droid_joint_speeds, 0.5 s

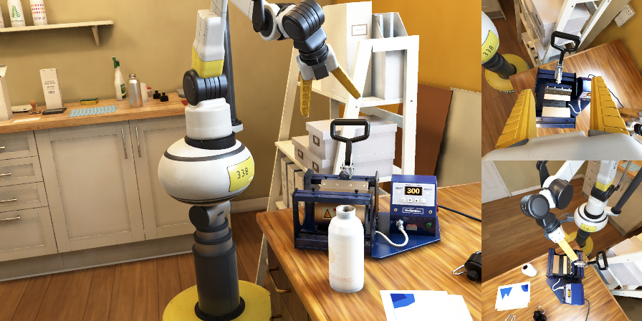R joints 26 23 117 30 104 33, 526 -105 350, 0 55 -84, 83 47 30, 111. Torso joints 131. Camera 1022 -1221 574, -56 78 -28, 82 56 -7

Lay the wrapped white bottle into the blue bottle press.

[0.41, 0.49, 0.07, 0.36, 0.17, 0.35, 0.00, 0.000]
